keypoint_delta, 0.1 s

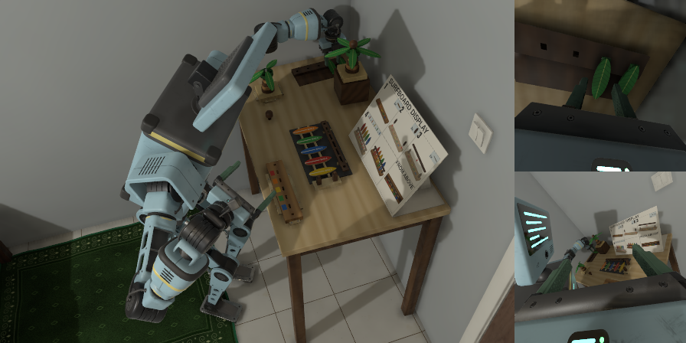R -104 943 818, 59 7 81, 73 39 -56, 110. L 207 1330 1831, 1 100 -1, 96 0 27, 44. Base. Camera 1379, -7 74 67, 99 10 0

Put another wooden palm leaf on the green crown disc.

R500500500500500500500500500 L501508500500500500500500500 B500500500
